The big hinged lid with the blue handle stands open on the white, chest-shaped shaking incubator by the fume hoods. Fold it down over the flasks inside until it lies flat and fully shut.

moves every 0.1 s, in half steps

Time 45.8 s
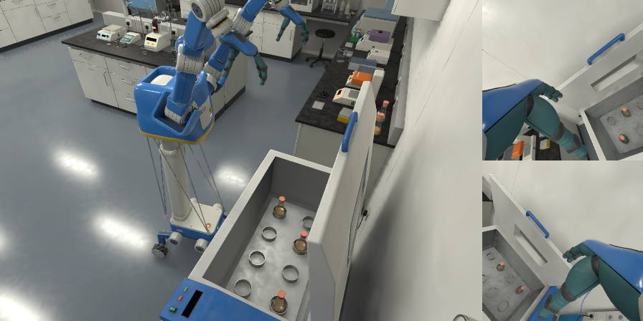C542 R502605460500600500596500472096t515488623i521606624m504606625e453615514 L556617579500600500404500528096t515512623i521394624m504394625e503618646

R498498504 L498498504
B500498499
B499491498
R496496502 B498482497
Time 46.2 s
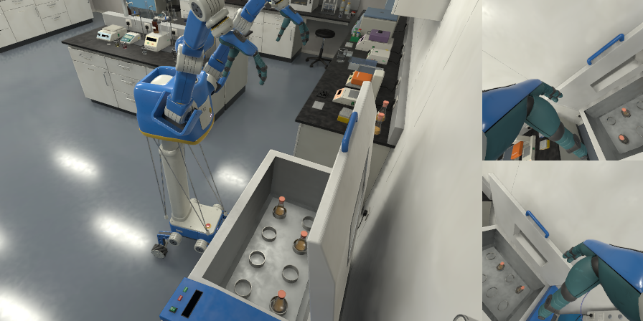C542 R502604460499600500596500472096t515488623i521606624m504606625e452615513 L556618578500600500404500528096t515512623i521394624m504394625e502618645

B497472495
B497463493
B496454491
B495447489
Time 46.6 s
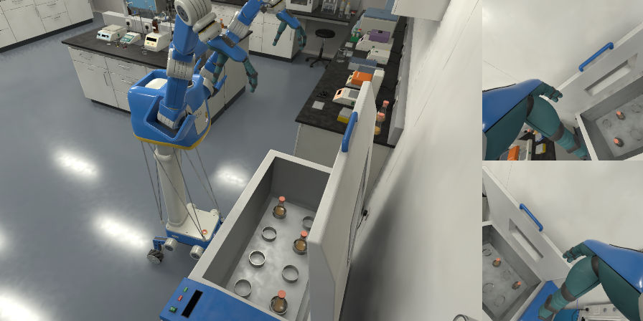C542 R493604444499600499595500470096t515488623i521606624m504606625e445615498 L550618561500600500405500530096t515512623i521394624m504394625e498618629

B494441487
B494437487
B493432486
B493428485
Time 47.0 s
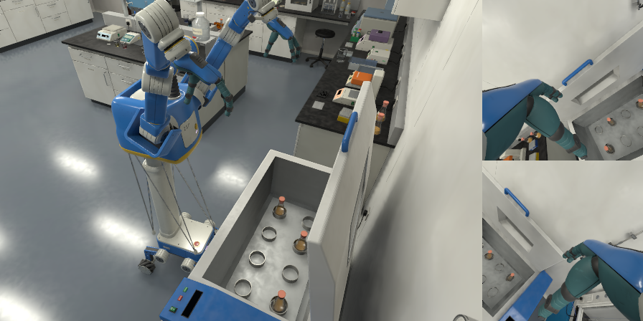C542 R476605414500600500594500466096t515488623i521606624m504606625e432615473 L538618529500600500406500534096t515512623i521394624m504394625e489618603

B492428485
B492426485
B493428485
B493428485
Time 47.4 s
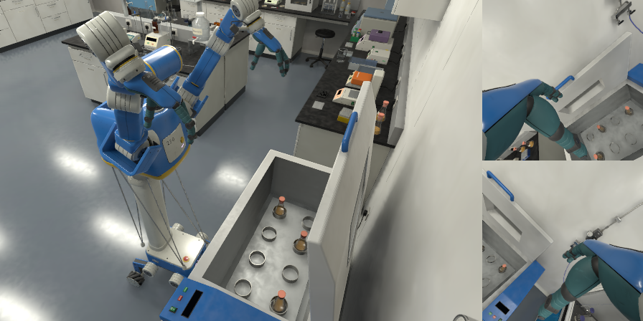C542 R456605384500600500593500462096t515488623i521606624m504606625e415615446 L523617497500600500407500538096t515512623i521394624m504394625e478618573

B493432486
B493436487
B495443488
B495448489
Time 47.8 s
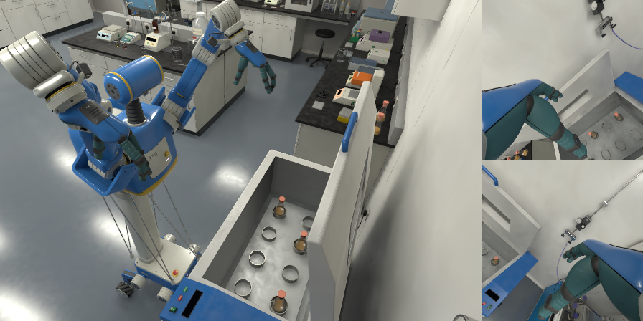C542 R437605357500600501591500459096t515488623i521606624m504606625e399615422 L508617467500600501409500541096t515512623i521394624m504394625e467618546

B496456490
B496464492
B498473494
B498482497
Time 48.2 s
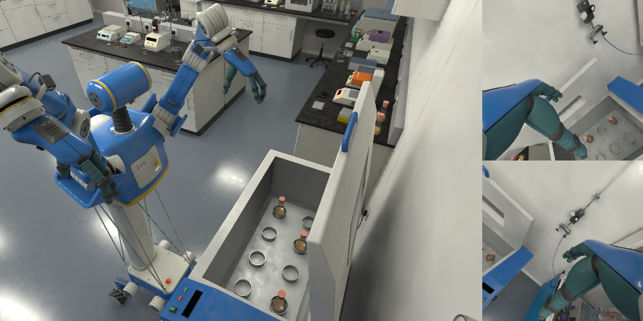C542 R427605345500600500590500457096t515488623i521606624m504606625e389614409 L501617453500600501410500543096t515512623i521394624m504394625e460618532

B499492498
hold
hold
hold
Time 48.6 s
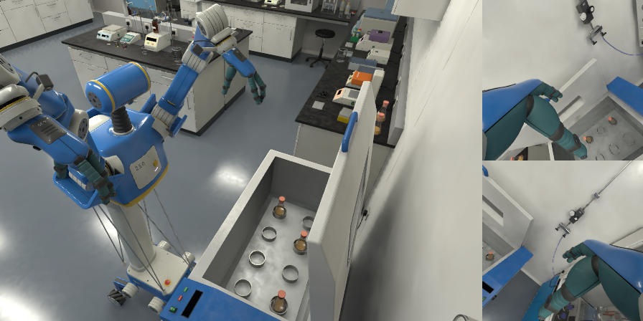C542 R428604346500600500590500457096t515488623i521606624m504606625e388614407 L501617454500600500410500543096t515512623i521394624m504394625e459618530

hold
hold
hold
hold
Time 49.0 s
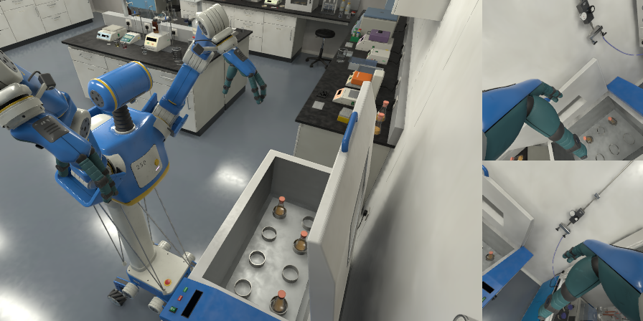C542 R427605346500600500590500457096t515488623i521606624m504606625e388615406 L501617454500600500410500543096t515512623i521394624m504394625e459618529

hold
hold
hold
L506500512498500498500t500497501i500503501m500504500
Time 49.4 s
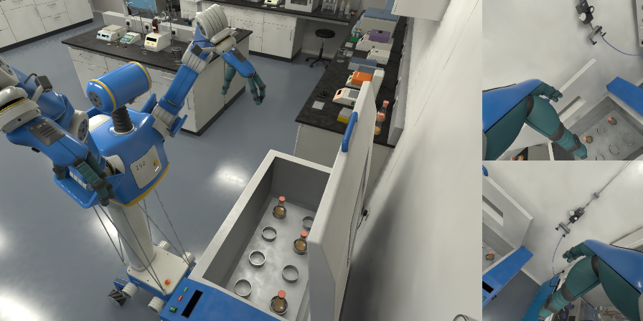C542 R427605345500600500590500457096t515488623i521606624m504606625e387615406 L500617453500600500410500543096t515512623i521394624m504394625e459618528

R500496508 L514504514498500496500t500489501i500512501m500512500
L528510518496500494500t500488501m500512500
L542514522494500490500t500488500i500511500m500512500
L558520531492500486500t500489500i500511500m500512500
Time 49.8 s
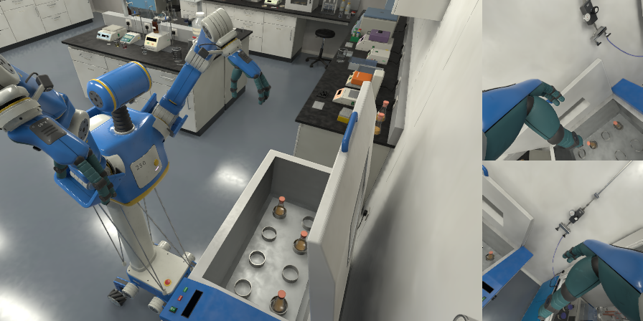C542 R427605345500600500590500457096t515488623i521606624m504606625e388615406 L507620456505600497410506543074t515498624i521409626m504409625e461620533

L574524539492500482500t500488500i500511500m500512500
L586530547490500482500t500487500i500511500m500512500
L594532551490500480500t500489500i500511500m500511500
L597534555490500478500t500492500i500505500m500505500
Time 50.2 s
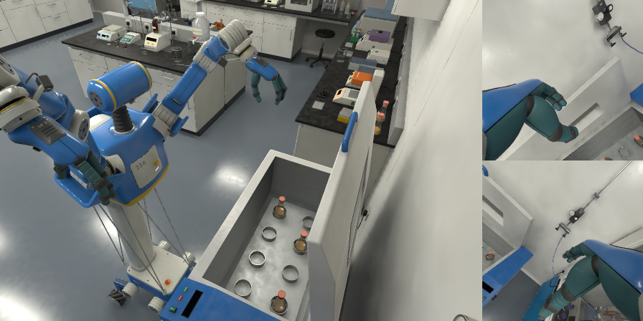C542 R427605345500600500590500457096t515488623i521606624m504606625e387615406 L525626464518598491412520542045t515483625i521423626m504424625e467625545

L597532555490500478500t500498500i500504500m500504500
L595530555488500478500t500502500m500501500e519534556
L595532555488500478500t500496499i500506499m500503499
L595532553488500478500t500498500i500501500m500501500
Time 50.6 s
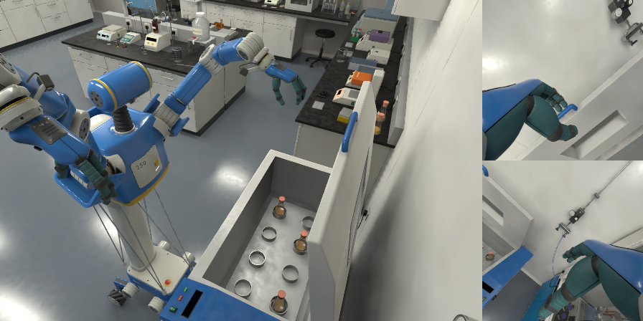C542 R427605345500600500590500457096t515488623i521606624m504606625e387615406 L545633474533593484416536540039t515481624i521428625m504426625e471632556

L596532551490500478500t500494499i500503499m500502499
L598534551490500478500t499500500i500498500m500499500
L598536549488500478500t500501500
L598538547488500476500
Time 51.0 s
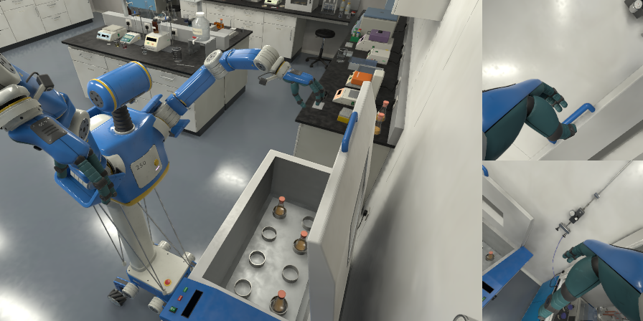C542 R427605345500600500590500457096t515488623i521606624m504606625e387615406 L566640483546586477422551537038t515480624i521427625m504426625e476640563

L596538543488500476500
L596542539488500474500
R496498502 L594542531486500472500e524534502
L584542521486500474500
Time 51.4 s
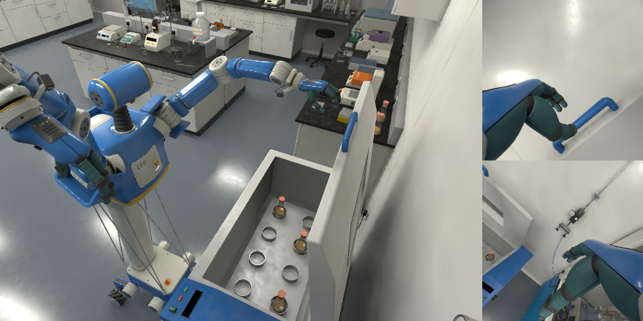C542 R427605346500600500590500457096t515488623i521606624m504606625e387615406 L586648489560575471433567532039t515480624i521426625m504426625e480648566

L572540511488500476500
L554536503490500478500
L538528496492500482500
L522518492494500488500
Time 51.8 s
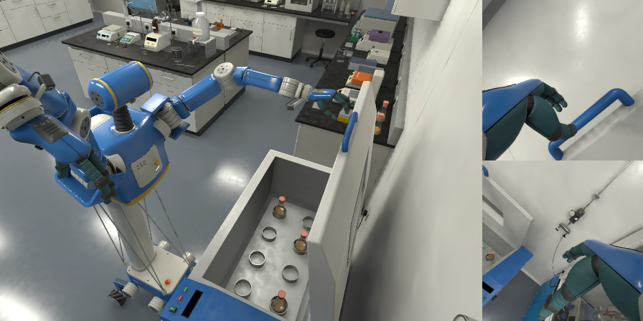C542 R428605346500600500590500457096t515488623i521606624m504606625e388614407 L597655490569564466442577528039t515480624i521426625m504426625e485655565

L512508494496500492500
L502500498
hold
hold
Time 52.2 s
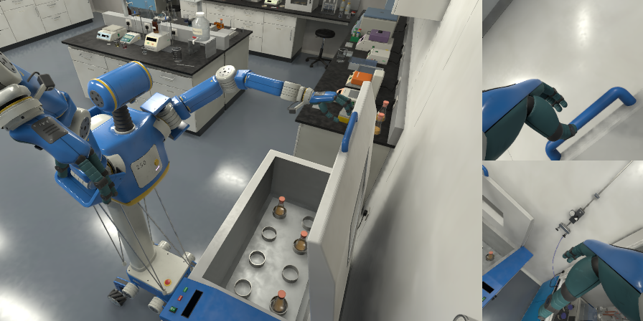C542 R427605346500600500590500457096t515488623i521606624m504606625e388614407 L598656489570562465444578527039t515480624i521426625m504426625e487658564

hold
hold
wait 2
L494494500
hold
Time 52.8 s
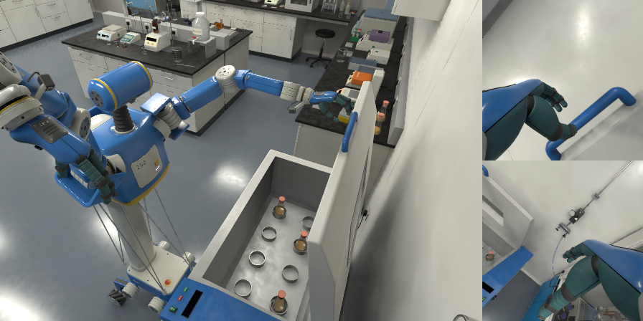C542 R428605345500600500590500457096t515488623i521606624m504606625e388614407 L598656489570562466444578527039t515480624i521426625m504426625e487658564

L494494500
hold
hold
L502502496
L510510490
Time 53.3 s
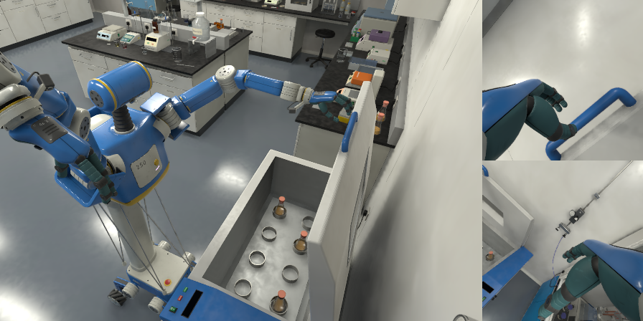C542 R427605346500600500590500457096t515488623i521606624m504606625e388614407 L598656489571562466444578527039t515480624i521426625m504426625e487658564

L522522482500500498500
L530532476
L534534476
L530528480t500496500i500504500m500504500
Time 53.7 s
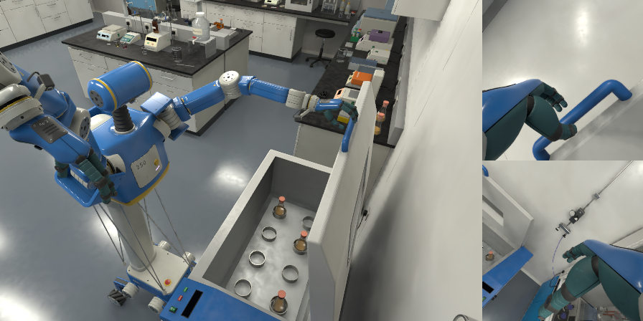C542 R427605346500600500590500457096t515488623i521606624m504606625e388614407 L604662485571562466445579527039t515480624i521426625m504426625e491662558

L522520486
L510508492t500496500i500504500m500504500
Lt500496500i500504500m500504500
L496496502i500504500m500504500
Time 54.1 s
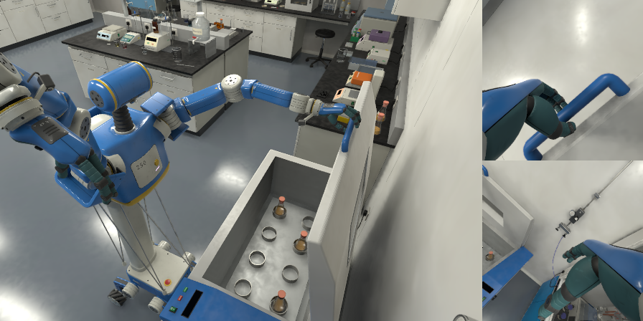C542 R427605345500600500590500457096t515488623i521606624m504606625e387614407 L608665483571561466445579527028t515475624i521432625m504431625e493664554

Lt500497500i500504500m500504500
Lt500497500i500504500m500504500
Lt500496500i500504500m500504500
Li500504500m500504500
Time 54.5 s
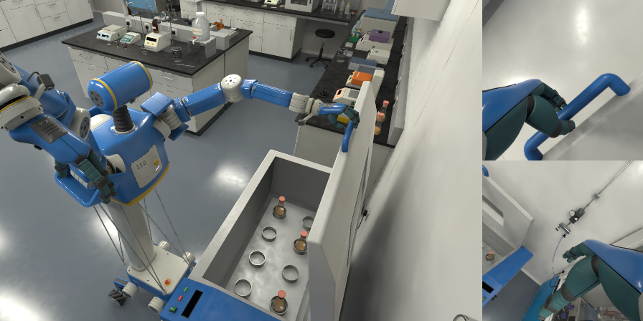C542 R427605346500600500590500457096t515488623i521606624m504606625e387614407 L608665483571561466445579527020t516472624i521437625m504436625e493664554

Lt499501500i500504500m500504500
Li500505500m500504500
Lt500499500i500501500m500499500
Lt501486496i500507497m500503498
Lt503473491i499515494m500507497
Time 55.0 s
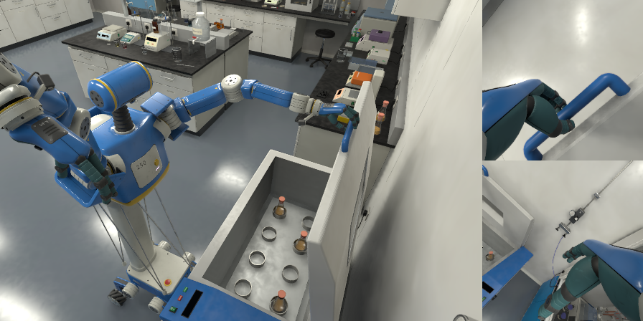C542 R428605345500600500590500457096t515488623i521606624m504606625e387614407 L608665483571562466445579527016t515470624i521440625m504439625e493664554

L490498502t504466485i499521490m500511495
L484496506t503469487
L468494514498500498500i498522490m501511495
L448492521498500496500t502477490m501510496
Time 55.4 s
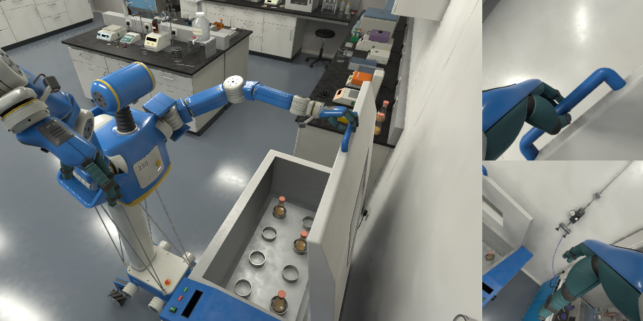C542 R430605344499600500590501457096t515488623i521606624m504606625e387614407 L608668483571562466444579527000t517458621i526443624m505444623e493665556

L426494531498500494500i495522490
L408498537498502494500
L396506543496502494500
L392512547496502492500
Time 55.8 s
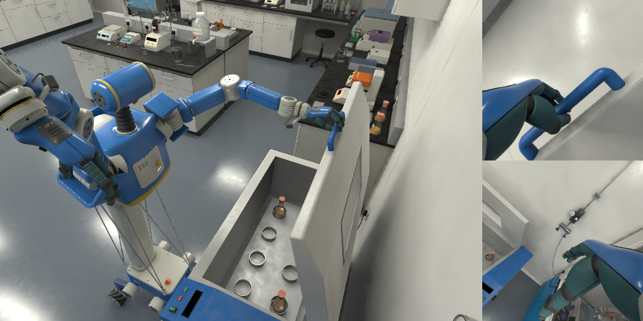C542 R429605345499600500590501457096t515488623i521606624m504606625e387614407 L596672489572560465446580525000t515458621i524443624m505445623e489670570

L396516547e459536580
L404516543498502494500t504479491i495524490m500508497e465552568
L408518539498502494500e469570560
L412518537e471584554
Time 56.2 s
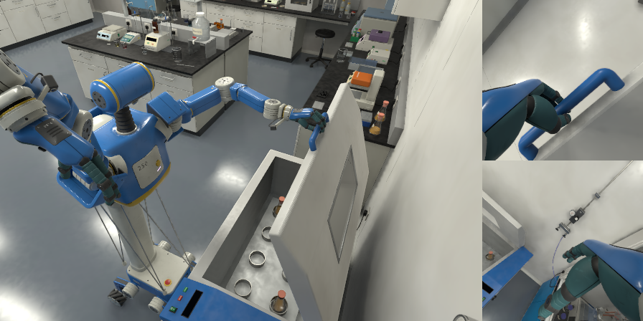C542 R429605345499600500590501457096t515488623i521606624m504606625e387615406 L582678495574557464448582524000t515459622i523444625m505447623e482680584

L416522537500500494500e472594548
L418524535498500494500e468602538
L412530537t505477489i497523488e464618534
L406538541498500494500e454636528
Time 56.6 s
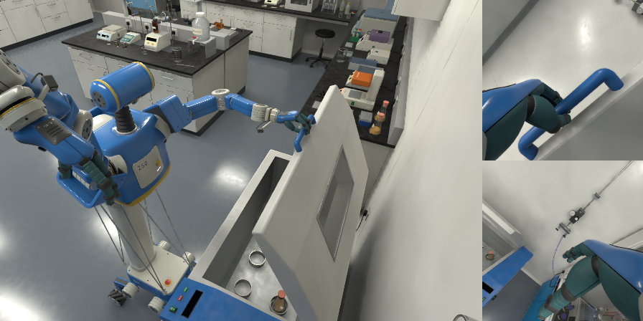C542 R429605345499600500590501457096t515488623i521606624m504606625e387615406 L571684500575555463450583523000t515459622i522444624m505448623e476699592

L400548545e442654517
L396556549498500494500e426660507
L392564549498500494500e410662497
L396568549498500494500e396648489
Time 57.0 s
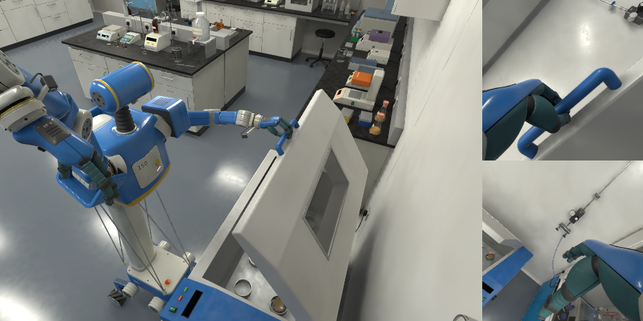C542 R429605345499600500590501457096t515488623i521606624m504606625e387614407 L555696508576553462452585523000t515458622i520445623m505449623e463729594

L398572547498500494500e382632483
L402574545498500494500e372610483
L404580545498500494500e360592481
L408582543498500494500e356570483
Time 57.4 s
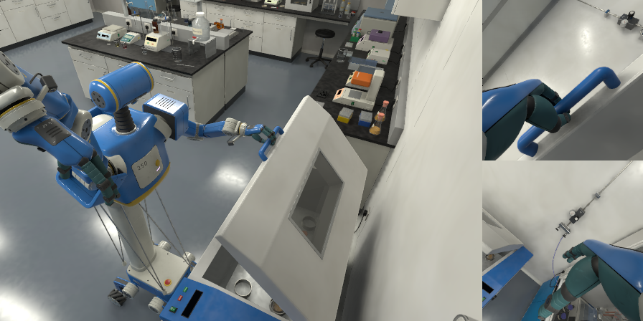C542 R429605345499600500590501457096t515488623i521606624m504606625e387615406 L537714517578549462456587521000t516457621i520445623m505449622e439752591

L412588541t504480491i499522490m500503498e350550485
L414590539498500496500e350530487
L418592537498500496500e356512489
L422594535e366496491
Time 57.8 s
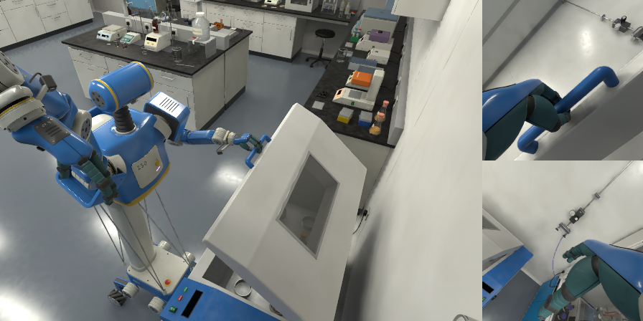C542 R428605345499600500590501457096t515488623i521606624m504606625e387615406 L524732523579547461458588520000t516456621i521445624m505450622e411759588

L424598533500500496500
L428602533500500496500
L432604529t503482491i498523489
L436606529498500498500
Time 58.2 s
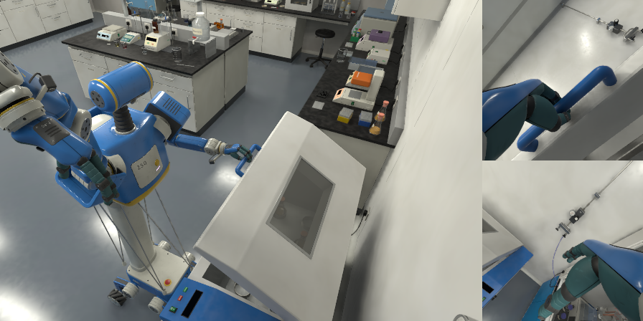C542 R428605345499600500590501457096t515488623i521606624m504606625e388615406 L514752528580545461459589519000t516456621i521445624m505450622e391756586

L440608527
L442614525500500498500
L448614523
L452618522
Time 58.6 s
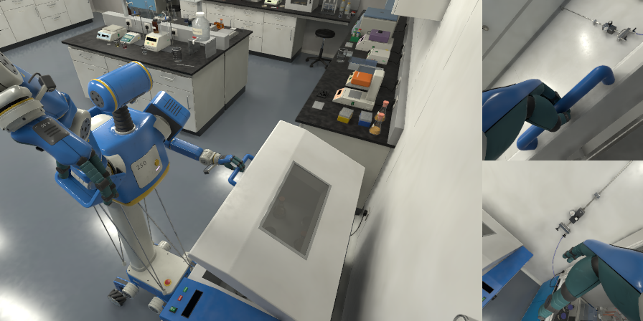C542 R428605345499600500590501457096t515488623i521606624m504606625e388615406 L506773532581543461461590518000t516455621i521445624m505450622e384753585

L456620520t502484492
L458622518
L464620518500502500500
L470618516
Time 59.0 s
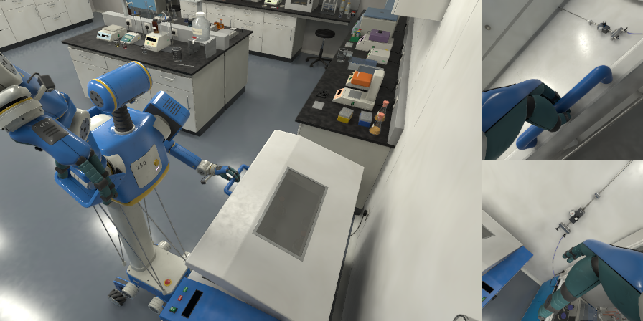C542 R428605345500600500590500457096t515488623i521606624m504606625e388615406 L500795535581543460461591518000t516455621i521445624m505450622e385756583

L476608514
L480598512500500502500t502482491i498524488m500504498
L482586512t502482492
L484576510
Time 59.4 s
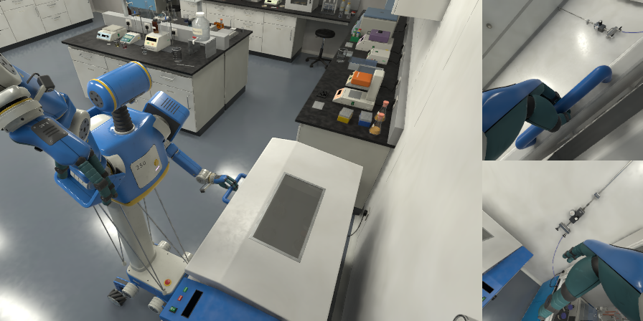C542 R428605345500600500590500457096t515488623i521606624m504606625e388615406 L498813536581542460461591517000t516456621i521447623m504451621e392761580

L488564510t502481491i498523489
L488552508m500503499
L490538508
L490530508
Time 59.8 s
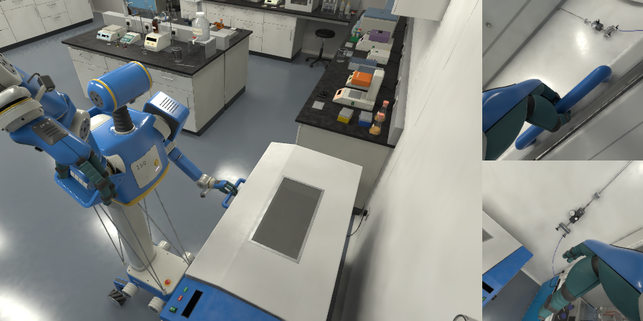C542 R428605345500600500590500457096t515488623i521606624m504606625e388615406 L498822536581543460461590518000t516456622i521447624m504452621e398764577

L490522508t503479490i498523488
L490518508
L490516506
L490516506
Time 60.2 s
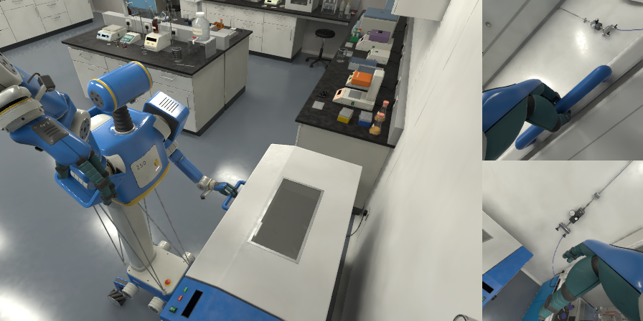C542 R428605345500600500590500457096t515488623i521606624m504606625e388615406 L498826536581543460461590518000t516456622i521448624m504452621e401766575

L490514506
hold
hold
Lt502480491m500503499
hold
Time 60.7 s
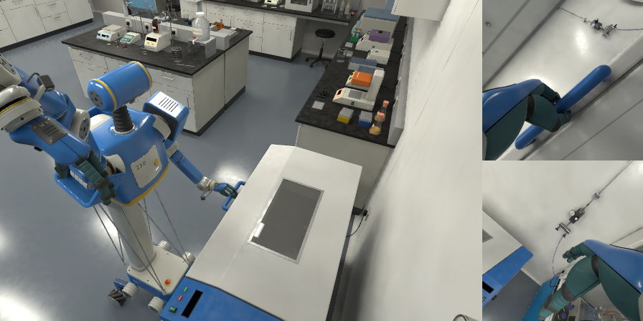C542 R428605345500600500590500457096t515488623i521606624m504606625e388615406 L498827536581543460461590518000t516456622i521448624m504452621e402766574

Lt501484493i498518492
L488500508t500495498i499506498m500500499
L488496508t500501500i500499500m500498500
L488494508t500503500i500498499m500496500
L488492508t500505500i500497499m500495500
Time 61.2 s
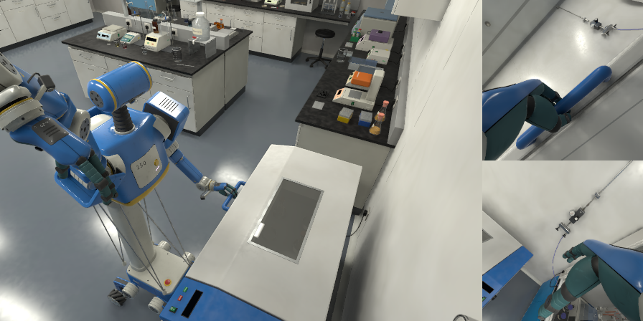C542 R428605345500600500590500457096t515488623i521606624m504606625e388615406 L498827536581543460461590518000t516459622i521444625m504450621e401766575

L490492506t500520501i500483500m499482502
L492492504t500537501i500472500m499466502
L494492504t500543501i500461500m500457501
L494492504t499535499i500466499m501465501
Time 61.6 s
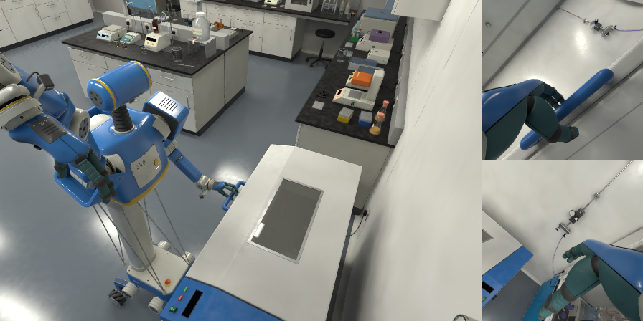C542 R427605346500600500590500457096t515488623i521606624m504606625e388615406 L496826537581543460461590518062t516493624i522415625m503416625e400765576

L488492506t499519499m501477501
L482488510
L474482514t500502500
L470478518
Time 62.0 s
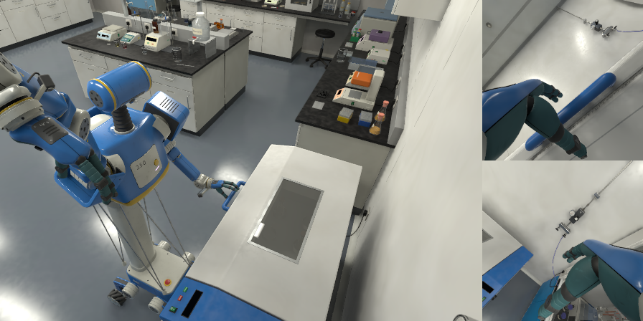C542 R428605345500600500590500457096t515488623i521606624m504606625e388615406 L493824539581543460461590518096t515512623i522394624m504394626e396763578

L464472524502500500500
L462468528504500502500
L462462532506500506500
L464458536506500510500
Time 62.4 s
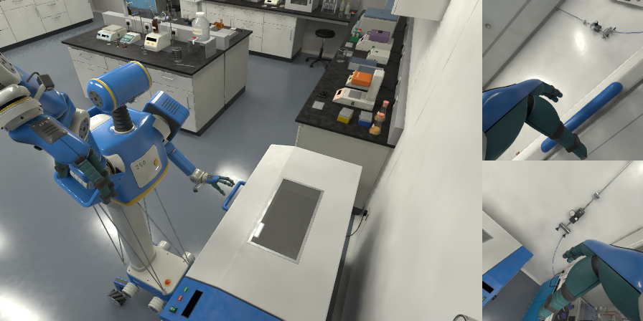C542 R427605345500600500590500457096t515488623i521606624m504606625e388615406 L486819544580546461459589520096t515512623i522394624m504394626e388757583

L470458536506500512500
L474462534504500512500
L482468530504500508500
L486474524502500506500
